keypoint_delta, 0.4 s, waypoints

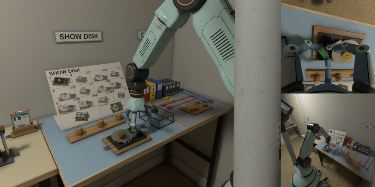R -17 416 676, -2 99 -12, -95 -5 -31, 40, tips 0 -31 133, 21 12 131, -26 15 133. Base. Camera 464, 0 35 94, 100 0 0

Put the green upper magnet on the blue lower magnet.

R502507500485499493512500501t500503499i501501500m503495498 B500500500
